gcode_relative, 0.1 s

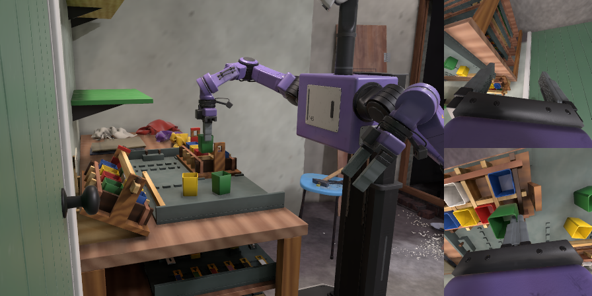R 458 -291 168, -1 -3 -100, 1 100 -3, 2. L 340 445 210, 52 -24 -82, 42 91 0, 94. Base. Camera 920 1124 470, -34 -91 -23, -94 35 1

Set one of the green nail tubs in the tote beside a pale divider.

T1 G91 G1 X0.0 Y0.0 Z0.0 A0.0 B0.0 C0.0 S0.1
